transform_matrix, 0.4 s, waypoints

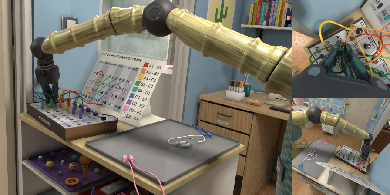R 1024 -485 899, 7 -39 -92, -98 -18 0, 12. Base. Camera 329 594 1217, 25 -94 -23, -96 -27 8
matrix: 0.167 -0.983 0.073 1.024 -0.901 -0.182 -0.393 -0.485 0.399 -0.001 -0.917 0.899; gripper: 0.012
base: 0.000 0.000 0.000

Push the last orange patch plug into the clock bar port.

matrix: 0.177 -0.982 0.073 1.023 -0.905 -0.191 -0.380 -0.475 0.387 0.001 -0.922 0.917
